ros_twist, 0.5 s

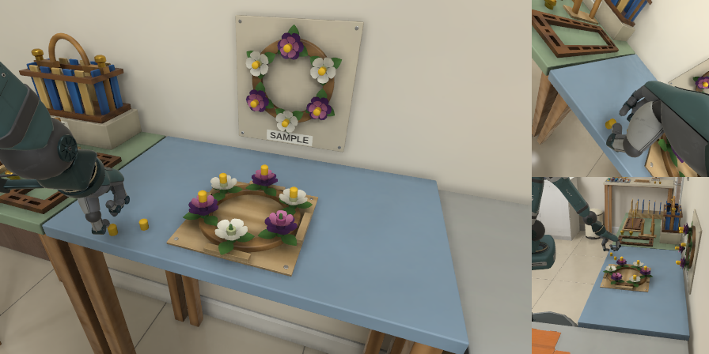R 467 -30 25, 0 0 -100, 99 -11 0, 9, tips 17 30 107, 18 64 108, 6 43 75. Base. Camera -1 -280 407, 85 -4 -52, -4 -100 2

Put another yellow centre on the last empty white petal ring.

twist: {linear: {x: 0.000, y: 0.000, z: -0.045}, angular: {x: 0.00, y: 0.00, z: 0.00}}
gripper: {position: 0.009}
thumb: {thumb_x: 0.000, thumb_y: 0.000, thumb_z: 0.000}
index: {index_x: 0.000, index_y: 0.000, index_z: 0.000}
middle: {middle_x: 0.000, middle_y: 0.000, middle_z: 0.000}
cmd_vel: {linear: {x: 0.000, y: 0.000}, angular: {z: 0.000}}
